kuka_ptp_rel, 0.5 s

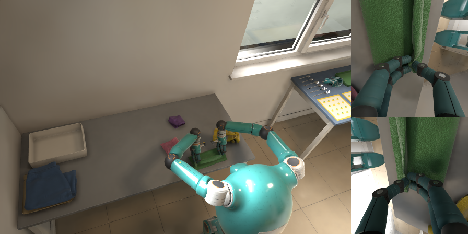R joints 76 29 -72 73 94 -96 55, 412 -64 38, -39 -3 -92, 92 6 -39, 0, tips 0 -9 145, 12 4 147, -12 5 146. L joints 70 42 -68 85 -87 95 -121, 401 143 37, -39 -1 -92, -92 -5 39, 0, tips 0 13 145, 12 -4 145, -12 -2 146. Torso joints 486. Base. Camera -375 673 1567, 60 -26 -76, -32 -94 7

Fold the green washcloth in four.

R: PTP_REL {A1 -0.97, A2 4.01, A3 -1.44, A4 11.03, A5 -7.24, A6 6.55, A7 6.64}
L: PTP_REL {A1 -1.32, A2 3.25, A3 -0.84, A4 9.68, A5 -7.89, A6 -5.86, A7 5.95}
